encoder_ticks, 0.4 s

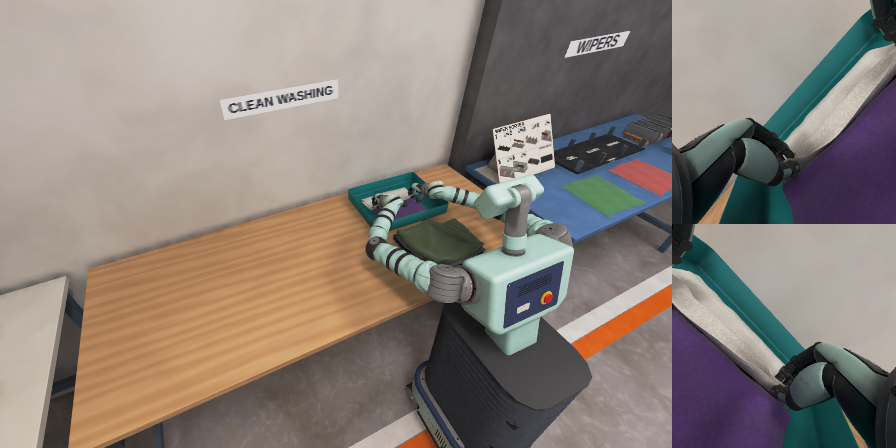R joints 84 34 -52 69 42 -69 77, 777 -96 32, 35 1 -94, 94 0 35, 3, tips 13 35 103, 17 51 105, 3 51 105. L joints 85 37 -55 70 44 -69 79, 775 107 34, 35 0 -94, -94 0 -35, 3, tips 16 -34 104, 17 -51 106, 3 -48 104. Torso joints 121. Base. Camera -368 800 1064, 70 -29 -65, -40 -92 -2
3001,2430,1461,2831,2525,1258,2921,3,13,35,103,17,51,105,3,51,105,3015,2463,1418,2850,2546,1264,2943,3,16,-34,104,17,-51,106,3,-48,104,121,0,0,2048

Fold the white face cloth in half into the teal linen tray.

3002,2434,1466,2844,2546,1235,2921,23,12,21,105,18,56,105,3,56,105,3019,2467,1424,2857,2573,1247,2938,22,12,-22,104,18,-56,105,3,-56,105,121,0,0,2048
